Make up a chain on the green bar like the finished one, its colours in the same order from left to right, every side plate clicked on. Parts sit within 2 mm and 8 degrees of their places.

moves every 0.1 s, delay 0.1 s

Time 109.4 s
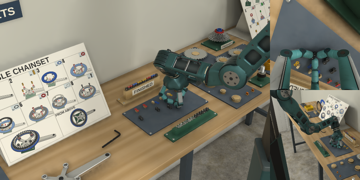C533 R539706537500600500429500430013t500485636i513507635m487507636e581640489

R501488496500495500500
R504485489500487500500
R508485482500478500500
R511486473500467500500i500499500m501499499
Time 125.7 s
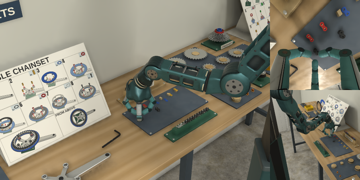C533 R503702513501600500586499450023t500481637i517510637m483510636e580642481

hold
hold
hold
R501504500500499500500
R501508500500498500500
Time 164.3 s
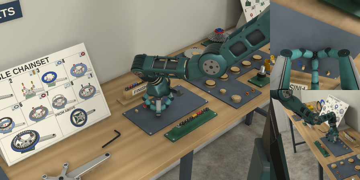C533 R521706525500600500412500452014t500485637i514508636m486508637e564630490

Rt500501498i498499498m502499498
hold
Rt500503498i498499498m503499498
Rt500503499
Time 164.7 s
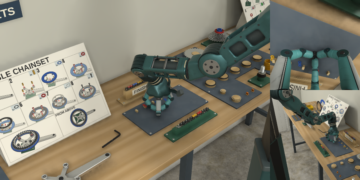C533 R521706525500600500412500452013t500485636i513507636m488507636e564630490

Rm502499499
hold
hold
R500499500
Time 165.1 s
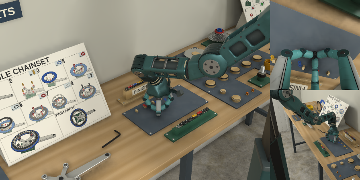C533 R521706525500600500412500452012t500485637i513507636m488507636e564630490

R500496500
R500492499500498499500
R501489496500496499500
R504487491500489500500
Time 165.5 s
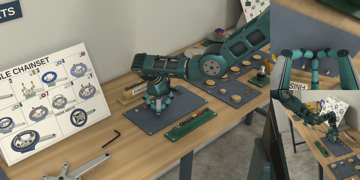C533 R521704525500600500413500450012t500485637i513507636m488507636e565631489

R507486486500481500500
R511487479500471500500
R513488472500462500500
R516491466500454500500
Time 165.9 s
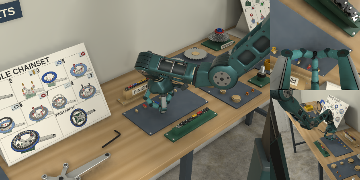C533 R525698518500600500435500424012t500485637i513507636m488507636e577642480

R517493463500449500500
R518497463500448500500
R517499465500451500500
R515500469500456500500
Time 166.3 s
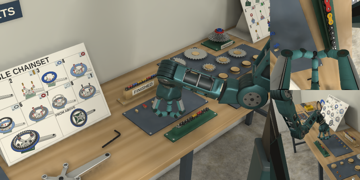C533 R532696502500600500503500400012t500485637i513507636m488507636e599650470

R512501475499464500500
R509502482499474500500
R505502488499483500500i498498499m501499500
R502501493500491500500
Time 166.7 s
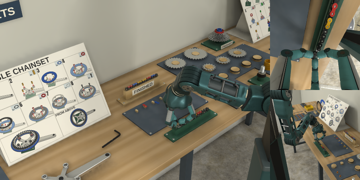C533 R537696493500600500546500411012t500485637i513507636m488507636e609652468

R501501497
R501501500499499500500
hold
hold
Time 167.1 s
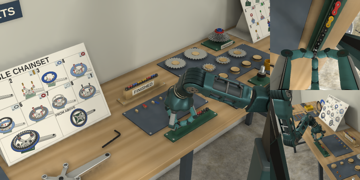C533 R538697491500600500554500416013t500486637i513507636m487507637e611652467

Ri498497499m501498499
Ri498497499m501498499
Ri498497499m501498499
Ri498497498
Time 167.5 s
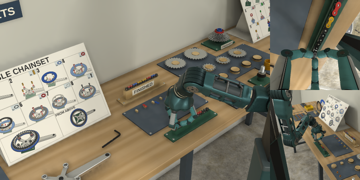C533 R538697491500600500554499416013t500485637i513507637m487507637e611652467

Ri498498498m501498499
hold
hold
R500501499501501500500
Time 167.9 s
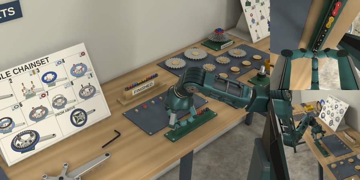C533 R538697491500600500554499416013t500485637i513507637m487507637e611652467

R500503499
R500503500500500500500
R500502500
R500501500
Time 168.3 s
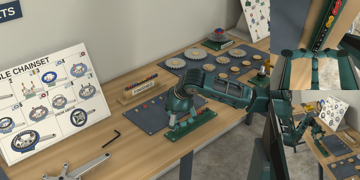C533 R537697491500600500553500415013t500485637i513507637m488507637e611652467

R500501500
hold
hold
hold
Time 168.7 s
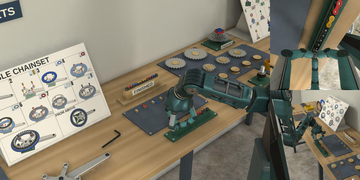C533 R537698491500600500553500415013t500485637i513507637m488507637e611652467

R500502500
R500504500
R500505500
R500504500
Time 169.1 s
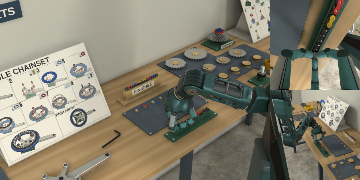C533 R537699491500600500553500415013t500485637i513507637m488507637e611652467

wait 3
Rt500501499i499499499m500499499
Rt500500499i499500500m501500500
Rt500499500i501501500m499501500
Rt500498500i502501500m498501500
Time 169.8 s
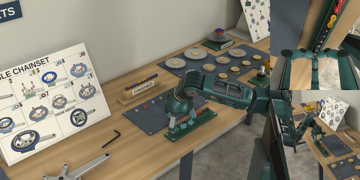C533 R537700491500600500553500415013t500485636i513507637m487507637e612652467

Rt500497500i503502500m497501500
Rt500497500i503502500m497502500
Rt500497500i503502500m497502500
hold
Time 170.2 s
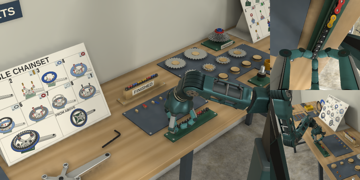C533 R537700491500600500553500415019t500482637i515509637m485509637e612652467

hold
hold
R500499500
R500497500
R500493500
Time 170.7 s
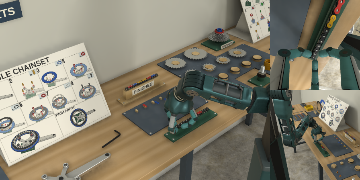C533 R537699491500600500553500415023t500480637i517510637m483510637e611652467

R500489500
R500489500
R500492500
R500495500
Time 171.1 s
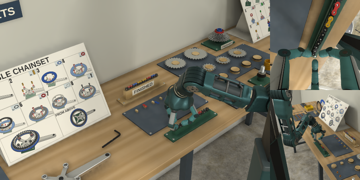C533 R537695491500600500553500415023t500480637i517510637m483510637e611652467

hold
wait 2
R500499500
hold
Re499507500
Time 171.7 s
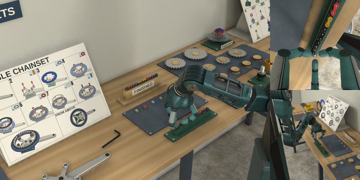C533 R537694491500600500553500415023t500480637i517510637m483510637e610652468

Re497513500
Re495517501
Re494518501
R500499500e493519501
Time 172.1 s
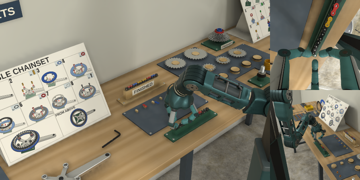C533 R537695491500600500553500415023t500480637i517510637m483510637e609656468

Re493518501
R500500500e493516501
Re494513501
Re496509501
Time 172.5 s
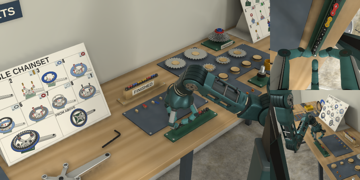C533 R537695491500600500553500415023t500480637i517510637m483510637e606665468

hold
hold
hold
hold
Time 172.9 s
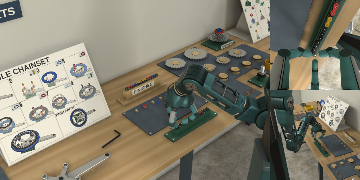C533 R537694491500600500553500415023t500480637i517510637m483510637e605666468

R499501502500502500500
R496501505500506500500
R490500513500514500500
R484500522500523500500
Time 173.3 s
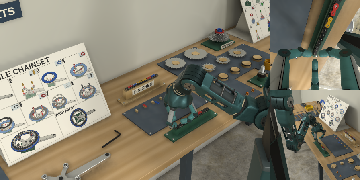C533 R536695494500600500544500410023t500480637i517510637m483510637e602665469

R476501533500533500500
R470502541500542500500
R466503546500547500500
R466504547501547500500
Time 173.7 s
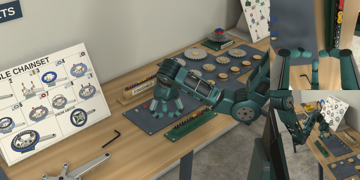C533 R523695510500600499488499401023t500480637i517510637m483510637e581659476

R470506542501543500500
R474507536501538500500
R478508531500532500500
R483507525500526500500
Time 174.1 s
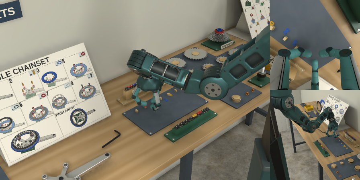C533 R512698525500600500440500420023t500480637i517510637m483510637e565648485

R488506518501519500500
R494505509501511500500
R498503503
R500501500500501500500
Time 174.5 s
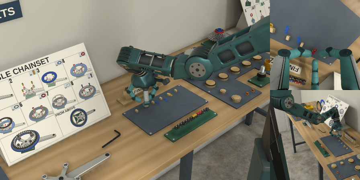C533 R508700531500600500423500437023t500480637i517510637m483510637e554634494

hold
hold
hold
hold
hold
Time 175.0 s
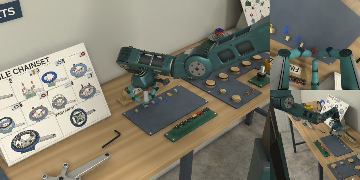C533 R508700531500600500422500437023t500480637i517510637m483510637e554633494

R501504500
R501507501500499500500
R501509501
R500509500
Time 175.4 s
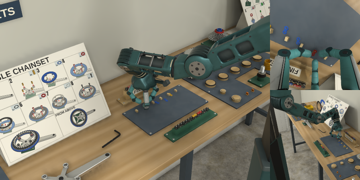C533 R508702531500600500423500436023t500480637i517510637m483510637e554633494

R500507500
R500504500
hold
hold
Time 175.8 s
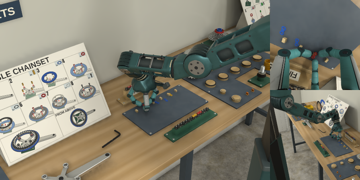C533 R508705531500600500423500436023t500480637i517510637m483510637e553632494

hold
Rt500506500i495497500m505497500
hold
Rt500506500
Rt500505500i495497500m505497500
